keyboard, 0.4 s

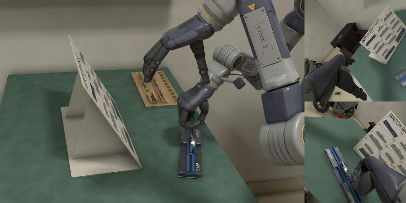R 137 609 1072, 1 100 1, -90 1 -43, 0, tips 18 39 106, 20 52 108, 6 44 68, -10 42 60, -21 40 55. L 65 334 810, 0 100 0, 99 0 -16, 96, tips 15 12 123, 21 -106 124, 4 -106 125, -13 -107 122, -28 -104 102. Base. Camera 676, 1 44 90, 100 -3 0

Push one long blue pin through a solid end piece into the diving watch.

R> a2 f1
